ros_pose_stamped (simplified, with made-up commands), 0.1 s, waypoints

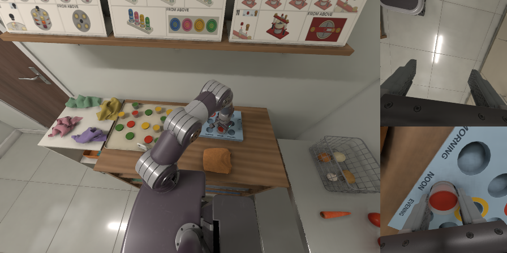R -232 -564 53, -7 -7 -99, 71 -71 0, 49. L 321 432 191, 0 0 -100, 0 100 0, 94. Base. Head -86 57. Camera -56 -69 835, 4 -54 -84, -100 -7 0
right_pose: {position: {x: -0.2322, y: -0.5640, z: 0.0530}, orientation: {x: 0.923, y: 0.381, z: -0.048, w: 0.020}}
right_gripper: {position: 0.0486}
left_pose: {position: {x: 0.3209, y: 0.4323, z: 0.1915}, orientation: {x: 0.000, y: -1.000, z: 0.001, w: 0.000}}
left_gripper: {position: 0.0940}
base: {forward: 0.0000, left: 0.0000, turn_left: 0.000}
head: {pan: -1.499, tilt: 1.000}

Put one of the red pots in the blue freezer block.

right_pose: {position: {x: -0.2322, y: -0.5639, z: 0.0526}, orientation: {x: 0.923, y: 0.382, z: -0.047, w: 0.019}}
right_gripper: {position: 0.0586}
left_pose: {position: {x: 0.3206, y: 0.4317, z: 0.1919}, orientation: {x: 0.000, y: -1.000, z: 0.000, w: 0.001}}
base: {forward: 0.0004, left: -0.0005, turn_left: 0.000}
head: {pan: -1.484, tilt: 0.998}
